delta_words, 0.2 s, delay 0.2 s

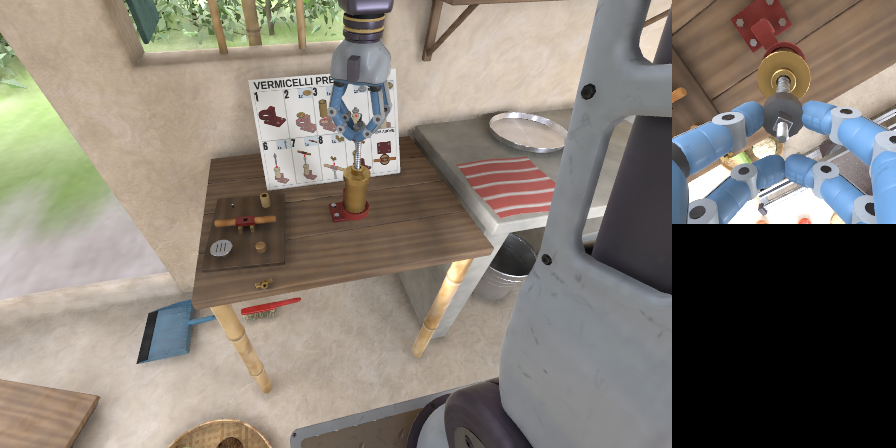R 40 272 505, 0 100 1, 94 0 -33, 20, tips 19 -18 147, 18 18 147, -18 7 143, -18 -6 143. Camera 568, 0 72 70, 100 0 0

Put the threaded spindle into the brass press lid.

R left 10 down 2 away 8 cw 43 close 15t500511496i500482493m500496498r500504498
